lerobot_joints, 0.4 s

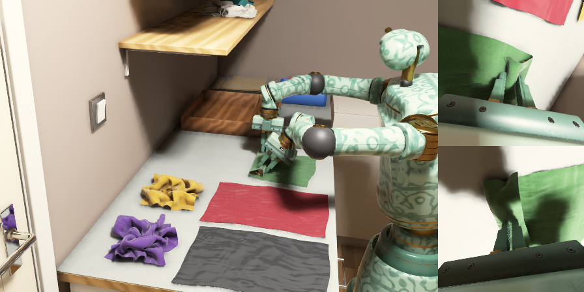R joints 103 21 -86 84 123 -102 8, 577 -49 42, 2 17 -99, -100 6 -1, 6. L joints 109 27 -103 114 81 -92 29, 570 73 24, 57 -3 -82, 82 -4 57, 21. Torso joints 193. Base. Camera 466 1579 740, 16 -91 -39, -98 -19 3
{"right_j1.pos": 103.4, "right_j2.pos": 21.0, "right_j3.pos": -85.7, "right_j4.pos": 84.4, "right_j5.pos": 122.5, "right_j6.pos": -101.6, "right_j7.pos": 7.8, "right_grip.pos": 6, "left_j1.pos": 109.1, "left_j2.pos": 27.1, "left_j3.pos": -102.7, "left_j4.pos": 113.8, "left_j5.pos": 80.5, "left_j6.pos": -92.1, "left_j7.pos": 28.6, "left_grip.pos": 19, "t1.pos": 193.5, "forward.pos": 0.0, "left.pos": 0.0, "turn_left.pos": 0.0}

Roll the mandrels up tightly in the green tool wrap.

{"right_j1.pos": 103.4, "right_j2.pos": 21.6, "right_j3.pos": -85.9, "right_j4.pos": 86.1, "right_j5.pos": 122.4, "right_j6.pos": -101.4, "right_j7.pos": 8.8, "right_grip.pos": 7, "left_j1.pos": 109.0, "left_j2.pos": 27.1, "left_j3.pos": -102.7, "left_j4.pos": 113.7, "left_j5.pos": 80.4, "left_j6.pos": -92.0, "left_j7.pos": 28.5, "left_grip.pos": 13, "t1.pos": 193.4, "forward.pos": -0.1, "left.pos": 0.0, "turn_left.pos": 0.0}
